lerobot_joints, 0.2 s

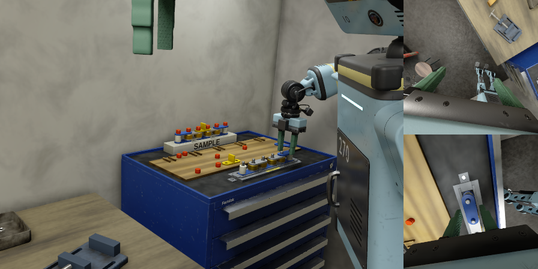R joints 70 123 -81 132 -89 69 -38, 157 -529 1018, 0 0 -100, -74 67 0, 40. L joints -20 146 40 66 136 -106 16, 440 362 1399, 0 0 -100, 0 -100 0, 110. Torso joints 517. Base. Camera 331 850 1418, 9 -96 -26, -99 -11 6
{"right_j1.pos": 69.6, "right_j2.pos": 123.0, "right_j3.pos": -81.1, "right_j4.pos": 131.6, "right_j5.pos": -88.7, "right_j6.pos": 68.9, "right_j7.pos": -38.2, "right_grip.pos": 37, "left_j1.pos": -19.5, "left_j2.pos": 146.0, "left_j3.pos": 40.1, "left_j4.pos": 66.5, "left_j5.pos": 135.6, "left_j6.pos": -105.8, "left_j7.pos": 16.1, "left_grip.pos": 100, "t1.pos": 516.9, "forward.pos": 0.0, "left.pos": 0.0, "turn_left.pos": 0.0}

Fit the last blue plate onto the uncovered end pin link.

{"right_j1.pos": 70.5, "right_j2.pos": 124.4, "right_j3.pos": -78.1, "right_j4.pos": 130.3, "right_j5.pos": -85.4, "right_j6.pos": 72.1, "right_j7.pos": -38.5, "right_grip.pos": 37, "left_j1.pos": -19.6, "left_j2.pos": 146.1, "left_j3.pos": 40.1, "left_j4.pos": 66.5, "left_j5.pos": 135.6, "left_j6.pos": -105.7, "left_j7.pos": 16.1, "left_grip.pos": 100, "t1.pos": 517.0, "forward.pos": 0.0, "left.pos": 0.0, "turn_left.pos": 0.0}
